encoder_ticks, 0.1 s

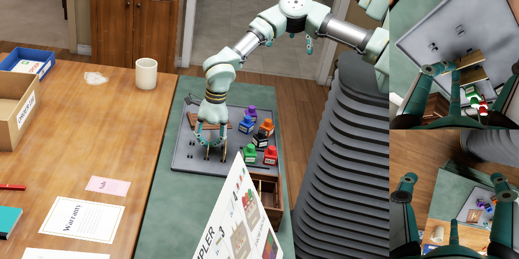R joints 99 43 -82 127 -117 120 135, 380 -175 1020, 0 0 -100, 0 100 0, 142, tips 0 -82 147, 71 41 147, -71 41 147. L joints 102 -22 128 85 -92 -65 65, 551 293 845, -1 7 -100, 17 -98 -7, 67, tips 0 112 126, 7 1 142, -7 1 142. Torso joints 345. Base. Camera 394 1377 1635, 15 -81 -56, -96 -25 10
3175,2541,1110,3495,716,3408,3580,142,0,-82,147,71,41,147,-71,41,147,3204,1792,3504,3011,1006,1308,2788,67,0,112,126,7,1,142,-7,1,142,345,0,0,2048

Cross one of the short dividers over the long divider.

3176,2541,1111,3496,717,3409,3580,142,0,-82,147,71,41,147,-71,41,147,3248,1787,3504,3026,983,1280,2816,69,0,111,127,-8,2,134,8,2,134,345,0,0,2048
